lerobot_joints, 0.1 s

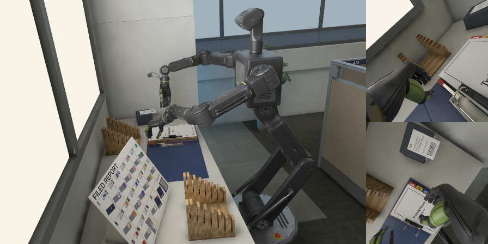R joints 88 62 -99 73 108 -71 103, 535 -365 186, 12 79 -59, 0 -60 -80, 42, tips 15 18 124, 21 75 125, 4 75 125, -12 76 121, -28 77 110. L joints 64 7 -91 73 18 -50 70, 586 -91 84, 23 -9 -97, -90 35 -25, 25, tips 15 -26 125, 22 -67 127, 4 -65 126, -13 -68 123, -29 -69 110. Torso joints 441. Base. Camera 460 1416 775, -3 -92 -38, -100 6 -7
{"right_j1.pos": 88.3, "right_j2.pos": 61.9, "right_j3.pos": -99.5, "right_j4.pos": 73.3, "right_j5.pos": 107.6, "right_j6.pos": -70.9, "right_j7.pos": 102.6, "right_grip.pos": 44, "right_thumb_x.pos": 14.9, "right_thumb_y.pos": 18.1, "right_thumb_z.pos": 124.3, "right_index_x.pos": 21.0, "right_index_y.pos": 74.9, "right_index_z.pos": 125.0, "right_middle_x.pos": 4.2, "right_middle_y.pos": 75.4, "right_middle_z.pos": 125.3, "right_ring_x.pos": -12.2, "right_ring_y.pos": 75.6, "right_ring_z.pos": 121.2, "right_little_x.pos": -28.0, "right_little_y.pos": 77.1, "right_little_z.pos": 109.5, "left_j1.pos": 64.4, "left_j2.pos": 7.1, "left_j3.pos": -90.9, "left_j4.pos": 72.7, "left_j5.pos": 18.3, "left_j6.pos": -49.7, "left_j7.pos": 69.5, "left_grip.pos": 26, "left_thumb_x.pos": 14.6, "left_thumb_y.pos": -25.8, "left_thumb_z.pos": 124.5, "left_index_x.pos": 22.4, "left_index_y.pos": -67.3, "left_index_z.pos": 126.9, "left_middle_x.pos": 4.2, "left_middle_y.pos": -65.1, "left_middle_z.pos": 125.6, "left_ring_x.pos": -12.7, "left_ring_y.pos": -67.6, "left_ring_z.pos": 122.8, "left_little_x.pos": -28.6, "left_little_y.pos": -68.9, "left_little_z.pos": 110.3, "t1.pos": 441.2, "forward.pos": 0.0, "left.pos": 0.0, "turn_left.pos": 0.0}

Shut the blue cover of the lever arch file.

{"right_j1.pos": 88.2, "right_j2.pos": 61.9, "right_j3.pos": -99.5, "right_j4.pos": 73.4, "right_j5.pos": 107.5, "right_j6.pos": -70.8, "right_j7.pos": 102.7, "right_grip.pos": 44, "right_thumb_x.pos": 15.0, "right_thumb_y.pos": 18.0, "right_thumb_z.pos": 124.2, "right_index_x.pos": 20.9, "right_index_y.pos": 74.9, "right_index_z.pos": 124.9, "right_middle_x.pos": 4.3, "right_middle_y.pos": 74.8, "right_middle_z.pos": 125.3, "right_ring_x.pos": -12.1, "right_ring_y.pos": 75.7, "right_ring_z.pos": 121.2, "right_little_x.pos": -28.0, "right_little_y.pos": 76.7, "right_little_z.pos": 109.5, "left_j1.pos": 69.1, "left_j2.pos": 18.0, "left_j3.pos": -91.3, "left_j4.pos": 83.5, "left_j5.pos": 32.5, "left_j6.pos": -46.4, "left_j7.pos": 58.2, "left_grip.pos": 43, "left_thumb_x.pos": 14.5, "left_thumb_y.pos": -18.5, "left_thumb_z.pos": 124.8, "left_index_x.pos": 21.5, "left_index_y.pos": -74.8, "left_index_z.pos": 125.9, "left_middle_x.pos": 4.1, "left_middle_y.pos": -75.4, "left_middle_z.pos": 125.3, "left_ring_x.pos": -12.6, "left_ring_y.pos": -75.4, "left_ring_z.pos": 121.6, "left_little_x.pos": -27.5, "left_little_y.pos": -77.2, "left_little_z.pos": 109.1, "t1.pos": 441.2, "forward.pos": 0.0, "left.pos": 0.0, "turn_left.pos": 0.0}
